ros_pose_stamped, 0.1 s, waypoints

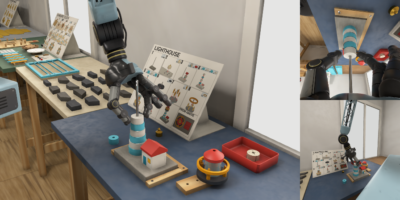R 465 -268 156, -11 -46 -88, 95 -30 4, 48, tips 0 -37 176, 30 113 166, 0 34 178, -30 111 168. Camera -281 -840 576, 76 53 -37, 57 -82 0
pose: {position: {x: 0.4651, y: -0.2685, z: 0.1562}, orientation: {x: 0.785, y: 0.569, z: -0.185, w: 0.160}}
gripper: {position: 0.0477}
thumb: {thumb_x: 0.0000, thumb_y: -0.0370, thumb_z: 0.1758}
index: {index_x: 0.0303, index_y: 0.1132, index_z: 0.1657}
middle: {middle_x: 0.0000, middle_y: 0.0340, middle_z: 0.1784}
ring: {ring_x: -0.0303, ring_y: 0.1112, ring_z: 0.1679}

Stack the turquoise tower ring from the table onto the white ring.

pose: {position: {x: 0.4652, y: -0.2685, z: 0.1562}, orientation: {x: 0.785, y: 0.569, z: -0.185, w: 0.160}}
gripper: {position: 0.0538}
thumb: {thumb_x: 0.0000, thumb_y: -0.0398, thumb_z: 0.1757}
index: {index_x: 0.0303, index_y: 0.1204, index_z: 0.1605}
middle: {middle_x: 0.0000, middle_y: 0.0370, middle_z: 0.1784}
ring: {ring_x: -0.0303, ring_y: 0.1209, ring_z: 0.1603}
